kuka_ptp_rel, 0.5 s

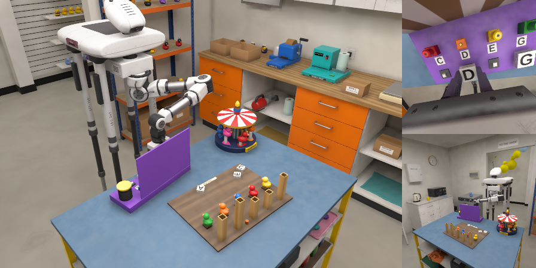R joints -42 100 97 131 -94 -78 -95, 571 -144 916, 0 0 -100, 11 -99 0, 33. Torso joints 670. Base. Camera 1635 -889 1846, -61 60 -52, 70 72 0

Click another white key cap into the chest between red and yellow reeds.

PTP_REL {A1 0.48, A2 -1.58, A3 2.69, A4 -0.36, A5 2.86, A6 0.98, A7 -0.29}
GRIP(22.2)
